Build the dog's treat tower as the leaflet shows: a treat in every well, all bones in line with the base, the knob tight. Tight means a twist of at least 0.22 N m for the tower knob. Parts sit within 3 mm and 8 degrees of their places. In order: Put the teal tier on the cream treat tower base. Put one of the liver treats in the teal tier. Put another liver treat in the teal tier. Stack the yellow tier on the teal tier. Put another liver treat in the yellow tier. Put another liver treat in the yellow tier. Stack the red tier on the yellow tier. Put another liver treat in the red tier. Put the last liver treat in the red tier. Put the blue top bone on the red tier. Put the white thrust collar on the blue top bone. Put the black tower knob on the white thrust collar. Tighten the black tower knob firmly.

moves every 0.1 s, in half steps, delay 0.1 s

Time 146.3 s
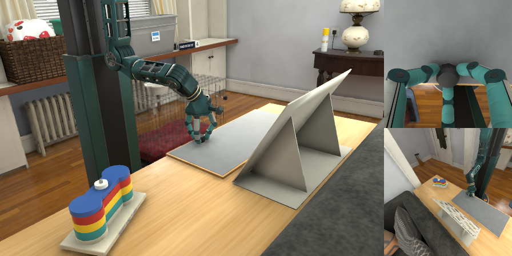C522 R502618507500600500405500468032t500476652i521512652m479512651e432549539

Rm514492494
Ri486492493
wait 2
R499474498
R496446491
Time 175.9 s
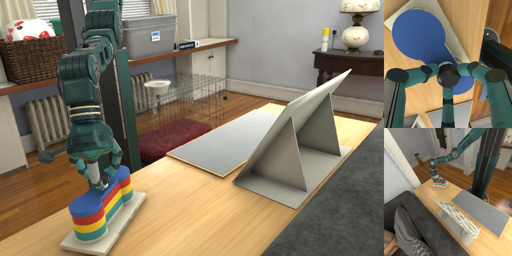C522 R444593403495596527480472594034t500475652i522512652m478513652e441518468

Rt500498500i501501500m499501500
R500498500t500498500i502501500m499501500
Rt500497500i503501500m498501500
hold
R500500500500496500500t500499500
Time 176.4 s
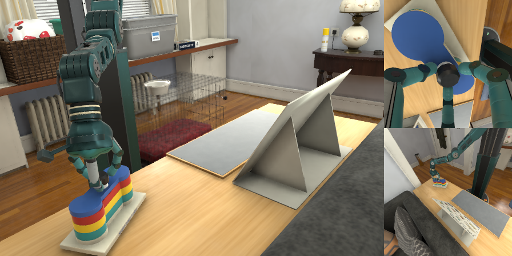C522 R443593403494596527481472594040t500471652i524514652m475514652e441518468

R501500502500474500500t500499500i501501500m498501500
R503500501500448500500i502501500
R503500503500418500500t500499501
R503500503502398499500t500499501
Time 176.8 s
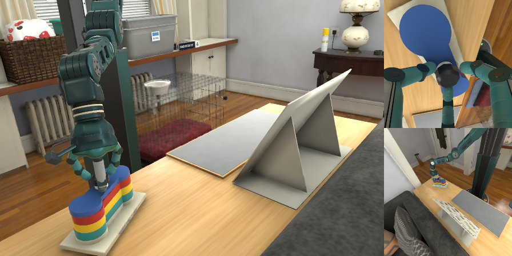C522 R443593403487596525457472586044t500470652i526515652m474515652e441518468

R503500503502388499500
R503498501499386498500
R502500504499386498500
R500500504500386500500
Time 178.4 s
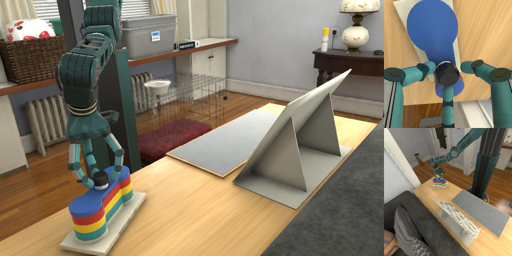C522 R443593403518596479560472425045t500469653i527516652m473515653e441515466

R499500498498384501500
R498500496498386501500
R500500496499386503500
R503500497500386500500
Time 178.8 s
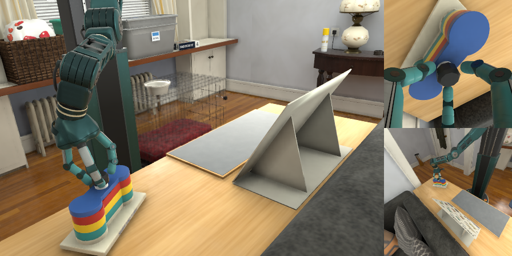C522 R443593403528596499596472495045t500469653i527516652m473515653e441516467

R503500497500386500500
R501500497498386501500
R501500497498386501500
R504500498500390500500t500503500i498499500m503499500
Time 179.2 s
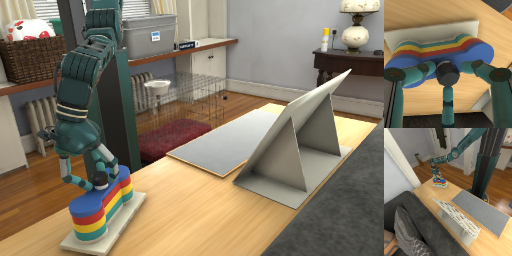C522 R443593403519596520567472569045t500469653i527516652m473515653e441517467

R504500498500408500500t500506500i493496500m504497500
R502500499497430499500i491495500
R500500500499462498500t500506500i496498500m504497500
Rt500501500i501500500m504497500
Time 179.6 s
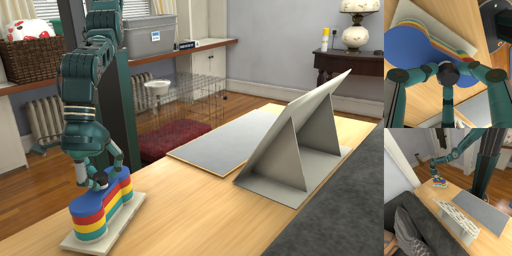C522 R444593403504596527515472595036t500474653i523513653m477513653e441518468

R499500498500502500500t500502499i498499499m501500499
R498500501500508500500t500507497i490494496m507496497
R498500501500528500500t500511496i484491493m512493494
R498500501500554500500t500511496m514492494
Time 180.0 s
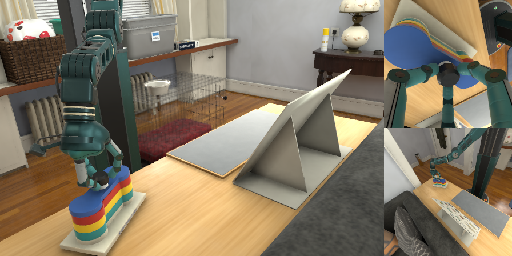C522 R443593403505596527518472594034t500475652i522513653m478513652e441518468

R496500502500584500500m513493494
R497498503500604500500t500511496i485491493m514492494
R497498503501612502500t500512495i483490492m515491493
R497500503503614501500t500514494i482490491m517490492
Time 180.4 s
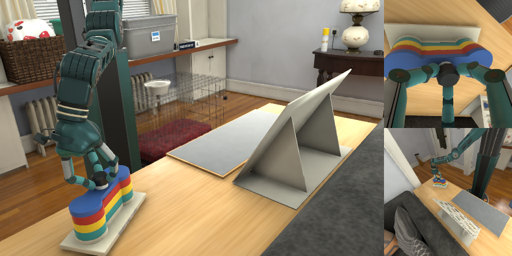C522 R443593403521596518571472565032t500476652i521512652m479512652e441518468

R499498503502614499500i481489491m518490491
R500498504500614500500t500514494
R502498504500612500500
R502498504502614499500
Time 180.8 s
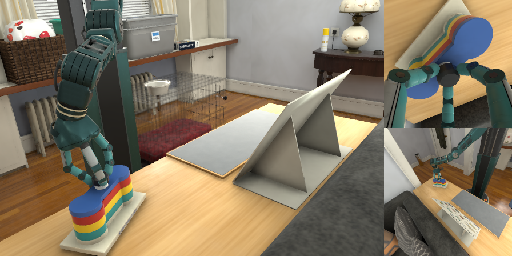C522 R443593403527596497596472491032t500476652i521512653m479512652e441517468

R503498503502614499500
R503498503502614499500
R504498500499614498500
R504498500499614498500
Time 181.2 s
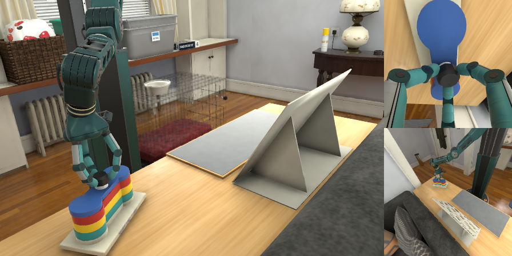C522 R443593404516596478557473423032t500476652i521512653m479512652e442516467

R504498500499614498500
R504498498501614497500
R503498497499614498500
R503498497499614498500
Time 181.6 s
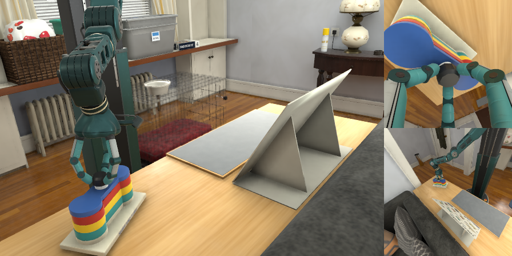C522 R444593404494596474481473406032t500476652i521512653m479512652e441515466

R503498497497614499500
R502498495497614499500
R502498495497614499500
R500498494497614499500
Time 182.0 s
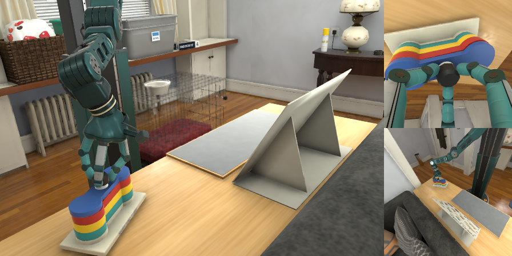C522 R444593403475596487418472451032t500476652i521512653m479512652e441516466

R500498494497614499500
R500498494497616499500
R498498494497616499500
R496498495498614501500
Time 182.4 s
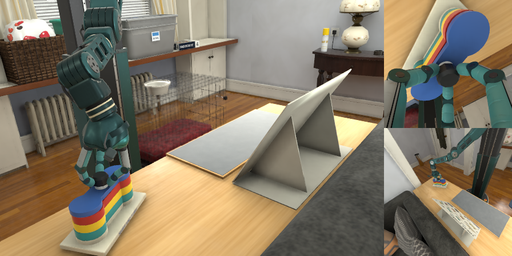C522 R444593403474596510408472528032t500476652i521512653m479512652e441516467

R496498495498614501500
R497498497496610502500
R497498497496594502500
R497498497498570501500t500511496i486492494m514493494
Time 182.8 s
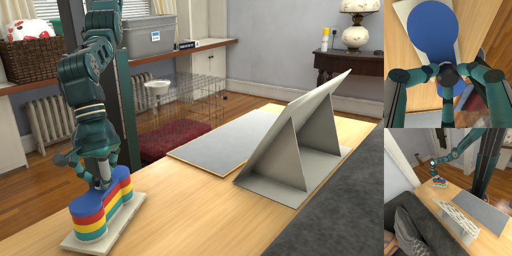C522 R444593403488596525457472586032t500476652i521512653m479512652e441518468

R499498498501540502500t500504499i495497498m505497498
R499498498501516502500t500499500i501500500m499500500
Rt500499500
Rt500498500i501501500m499501500
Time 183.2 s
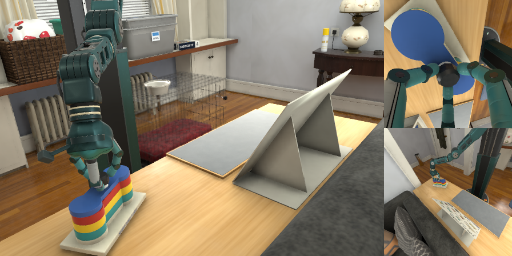C522 R444593403495596527481472594035t500475653i522513653m477513653e441518468

Rt500498500i502501500m499501500
Rt500495499i505503499m496502499
Rt500496499m496502499
Rt500497500
R503502501m499501500
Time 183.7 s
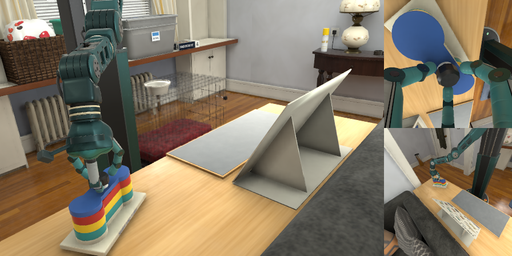C522 R443593403494596527481472594045t500470652i527515652m473515652e441518468

R503502503
hold
R501500502
hold
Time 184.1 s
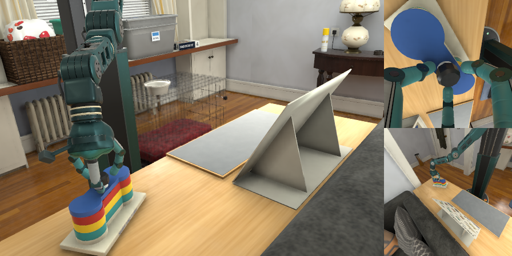C522 R444593403494596527481472594047t500469652i528516652m473516652e441518468

hold
R500500500500476500500
R501500502500450500500
R503500501500426500500
R503500503500408500500
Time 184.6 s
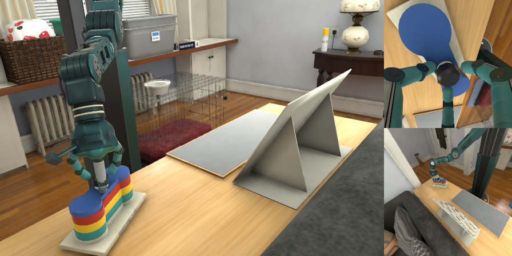C522 R444593403488596525459472587047t500469652i528516652m473516652e441518468

R503498501499398498500
R502500504499396498500
R502500504500396500500
R502500504502396499500
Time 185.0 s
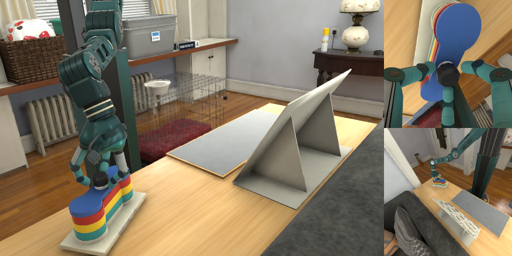C522 R444593403474596510411472536047t500469652i528516652m473516652e441518468

R501498502502396499500
R499500503500400500500t500502500i498499500m502499500
R499500503500416500500t500508500i493496500m506496500
R499500503502436499500t500503500i498499500m502499500
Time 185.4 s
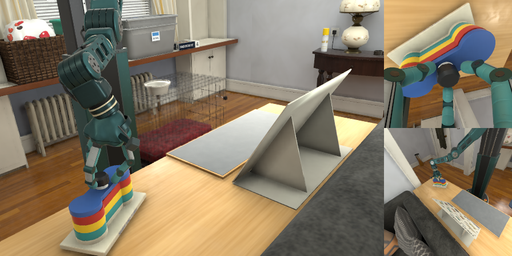C522 R444593403474596490410472466044t500470652i527515652m473515652e441517467

R498498501502466499500t500507498i492495497m508495497
Rt500514494i482490491m518489491
R500498500500502500500t500520491i476486487m525486487
R500498500498506501500m523487488
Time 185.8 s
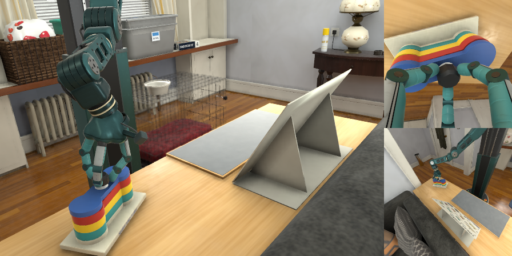C522 R444594403477596486419473447033t500476651i521512651m478513651e441516466

R500496500498518501500
R499496498501530502500m523487487
R499496498501536502500t500516493i480488489m522487488
R500496500498534501500t500518492i478487488m523487487
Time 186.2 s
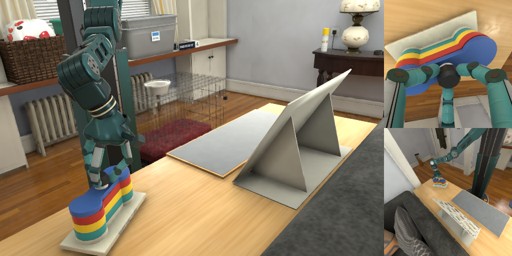C522 R444594403475596490412473460031t500477651i520512651m479512651e441516466

R500496500498520501500t500520491i476486486m526485485
Rt500520490i475486485m526485484
hold
hold
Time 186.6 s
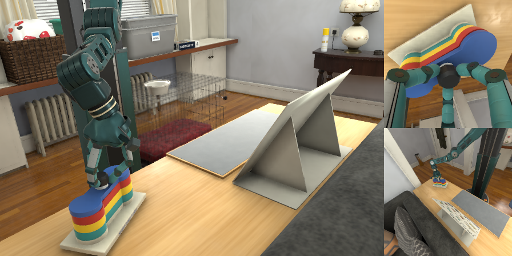C522 R444594403474596492408473471031t500477651i520512651m479512651e441516467

R500494500499514503500
R499494498499528503500
R499494498498534501500
R499494498498536501500
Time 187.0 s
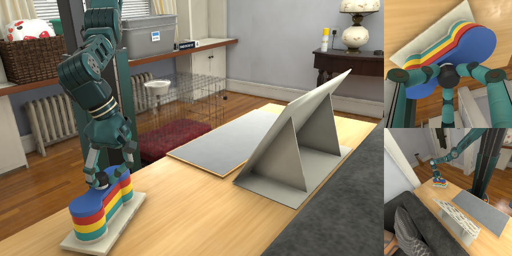C522 R444594403473596496405473483031t500477651i520512651m479512651e441516467

R500494500499536503500
R500494500501534502500
R500494500500534500500
R498494501498534501500
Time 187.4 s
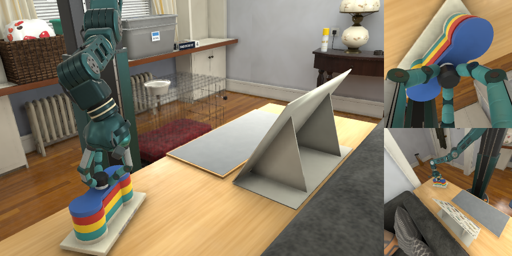C522 R444594403473596503404473508031t500477651i520512651m479512651e441517467

R498494501499526503500
R500494500499518503500
R500494500501512502500
R498494501501512502500
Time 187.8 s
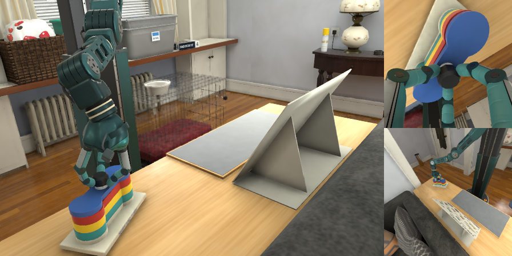C522 R444594403474596507407473524031t500477651i520512651m479512651e441517468

R499494503501512502500
R501494502499514503500
R500494500498522501500
R498494501500530500500
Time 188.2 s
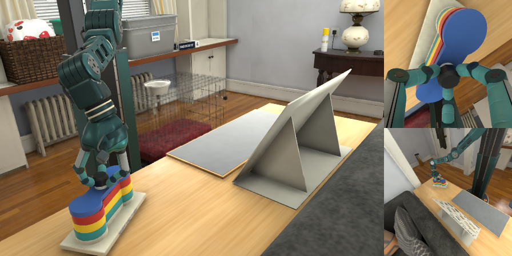C522 R444594403474596509410473533031t500477651i520512651m479512651e441517468

R498494501501534502500
R500494500501536502500
R500494500501536502500
R499494503501534502500t500518491i475486485m527484483
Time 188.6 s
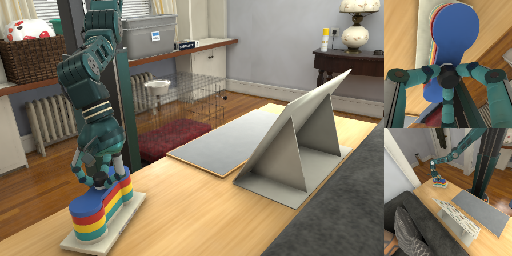C522 R444594403478596515420473554030t500478650i520512651m479512651e441517468

R501494502501528502500
R501494502501520502500
R502494504500514500500
R502494504498514501500
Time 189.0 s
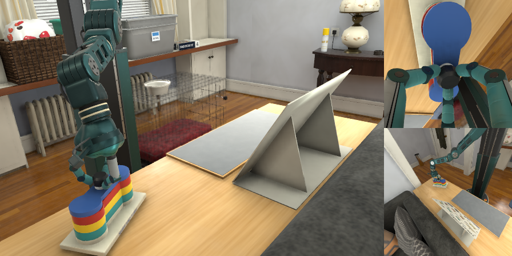C522 R444594402480596519430473566030t500478650i520511651m478513652e441517467

R501498502500500500500
hold
Rt500517493i476487486
Ri476488486
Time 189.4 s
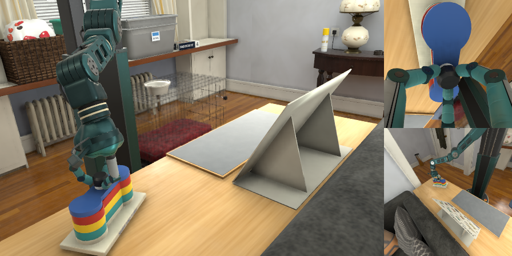C522 R444594402481596519430473566030t500478650i519511651m478513652e440517467

Ri476488486
Rt500515494i479489489m524486486
Rt500506497i491495496m511494495
Rt500499500i500500501m500500501
Rt500499500i501500500m499500500
Rt500498500i501501500m499500500
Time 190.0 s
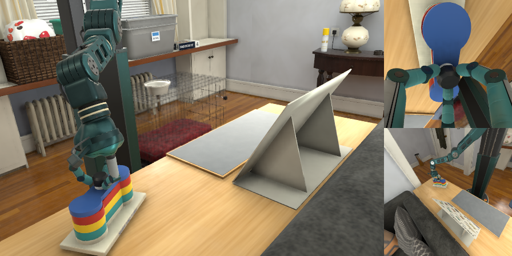C522 R444594402481596519430473566033t500477651i521512652m476514653e441517467

Rt500498500i501501499m499501499
Rt500497500i502501499m498501499
hold
Rt500499500
hold
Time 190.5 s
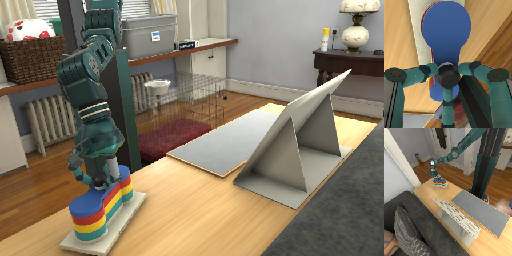C522 R444594403481596519430473566039t500473651i524514651m474515652e441517467

R500498500t500499500m499501500
R500476500t500492501i507504501m494504501
R500450500499498503500t500485501i513507501m489507500
R500448500487494516500t500481501i517510501m485509500
R502460499473488535500t500480501i518510501m484509500
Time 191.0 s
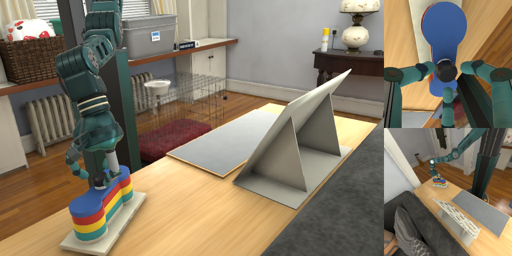C522 R444589402480596518430473566053t500465652i529517652m469518652e441519469

R504470505460484544500t500481500i517510500m484509500
R506472509453482545500t500482500i517510500m484509500
R503466518449480540500t500482500i516509500m484509500
R501456523445476535500t500482500i516509500m484509500
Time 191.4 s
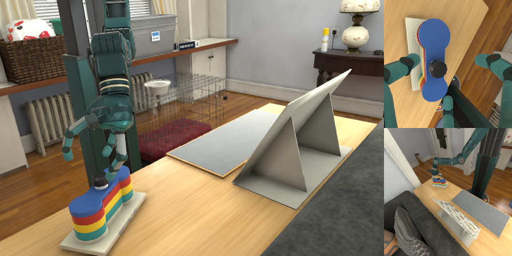C522 R444581402454588490431471567101t500440652i551529653m449529652e447533484

R496452534445470518500t500482500i516509500m484509500
R494450539447466498500i512507500m488507500
R491450541455466475500t500493500
R488450539464468459500i502501500
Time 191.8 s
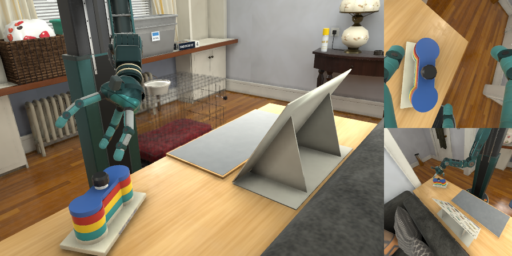C522 R443570408450570449421488560147t500418653i571541653m429541653e444545510

R492448538473468455500
R497446536482468456500
R499454530488474464500
R499468520491482473500
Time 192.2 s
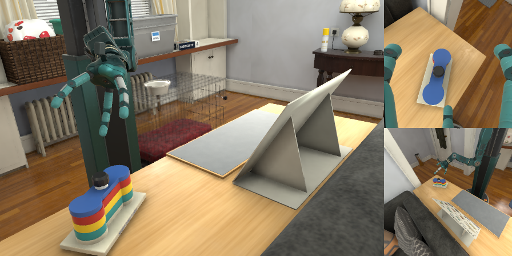C522 R443559416487567427411525539148t500415653i573542653m427542653e438549526

R500484511496490484500
R499494503
hold
R500500500500500500500
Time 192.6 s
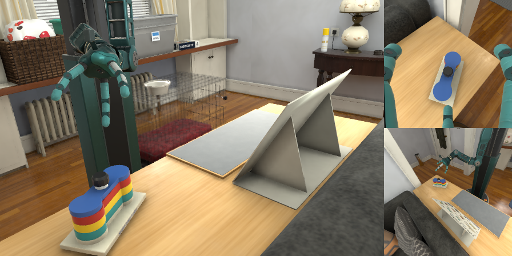C522 R443555419502565424412538530148t500415653i573542653m427542653e438549528

hold
R500500500
hold
hold
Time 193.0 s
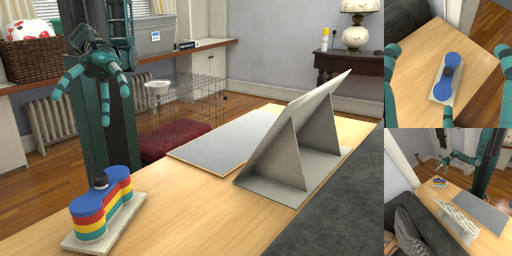C522 R443555419502565424412538530148t500415653i573542653m427542653e438549528

hold
hold
hold
hold
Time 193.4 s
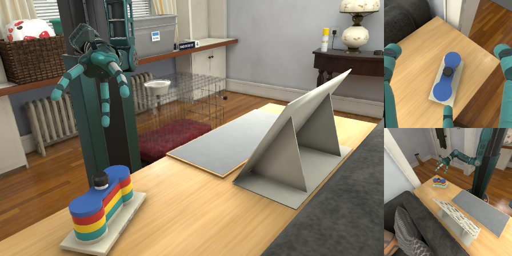C522 R443555418502565424412538530148t500415653i573542653m427542653e438549528

done
